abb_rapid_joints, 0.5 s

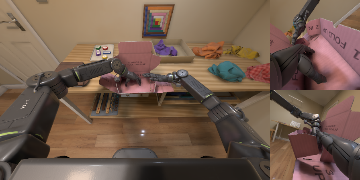R joints 47 38 -52 69 136 -68 -65, 528 -108 829, -24 67 -71, 34 74 58, 25, tips 46 87 62, 22 120 82, 3 129 86, -15 122 82, -32 105 69. L joints 78 28 -90 80 104 -50 -41, 548 15 813, 1 -2 -100, -12 99 -2, 81, tips 13 7 103, 18 -89 104, 3 -90 105, -10 -90 102, -23 -87 86. Torso joints 630. Base. Head 0 52. Camera 124 1 1293, 62 0 -79, 0 -100 0
T_ROB_R: MoveAbsJ [47.5,37.9,-52.2,68.9,135.5,-67.5,-65.1], vmax, fine, tool0;
T_ROB_R: g_MoveTo 24.6;
T_ROB_R: Set_thumb [46.3,87.2,62.3];
T_ROB_R: Set_index [22.4,120.1,81.6];
T_ROB_R: Set_middle [3.3,128.8,85.6];
T_ROB_R: Set_ring [-14.6,122.0,81.6];
T_ROB_R: Set_little [-32.4,104.9,69.1];
T_ROB_L: MoveAbsJ [78.1,27.7,-90.3,79.5,104.2,-50.4,-40.5], vmax, fine, tool0;
T_ROB_L: g_MoveTo 80.6;
T_ROB_L: Set_thumb [12.8,7.4,102.8];
T_ROB_L: Set_index [17.9,-89.1,104.2];
T_ROB_L: Set_middle [3.1,-90.1,105.2];
T_ROB_L: Set_ring [-10.3,-89.7,102.5];
T_ROB_L: Set_little [-23.2,-87.0,86.2];
Set_torso [629.8];
Set_base [0.0,0.0,0.0];
Set_head [0.0,51.9];

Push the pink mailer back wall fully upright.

T_ROB_R: MoveAbsJ [47.7,37.5,-52.7,68.1,135.6,-67.8,-63.8], vmax, fine, tool0;
T_ROB_R: g_MoveTo 24.8;
T_ROB_R: Set_thumb [47.0,87.8,62.8];
T_ROB_R: Set_index [22.3,120.1,81.6];
T_ROB_R: Set_middle [3.4,128.9,85.5];
T_ROB_R: Set_ring [-14.5,121.2,82.1];
T_ROB_R: Set_little [-38.1,98.0,76.1];
T_ROB_L: MoveAbsJ [81.4,29.6,-89.4,82.3,104.5,-54.1,-37.3], vmax, fine, tool0;
T_ROB_L: g_MoveTo 80.5;
T_ROB_L: Set_thumb [14.0,8.0,102.9];
T_ROB_L: Set_index [18.1,-89.2,104.4];
T_ROB_L: Set_middle [2.4,-90.8,106.4];
T_ROB_L: Set_ring [-9.9,-89.0,102.2];
T_ROB_L: Set_little [-23.3,-88.2,85.8];
Set_torso [629.0];
Set_base [0.1,0.0,0.0];
